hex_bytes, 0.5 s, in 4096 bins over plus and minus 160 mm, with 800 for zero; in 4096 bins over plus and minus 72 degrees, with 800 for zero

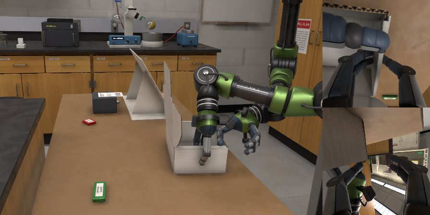R 222 366 855, -44 30 -85, 89 0 -46, 60, tips 0 -39 145, 12 39 147, -12 38 146. L 131 418 861, -6 100 0, 8 0 -100, 9, tips 0 14 143, 12 -12 145, -12 -12 145. Base. Camera 464, 1 29 96, 100 -3 0

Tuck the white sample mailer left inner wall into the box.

8EA7F38218008008008538007ED7FB8008008008008008008087FD7F9800800800FF98007F48048007F48008007F0802800800800
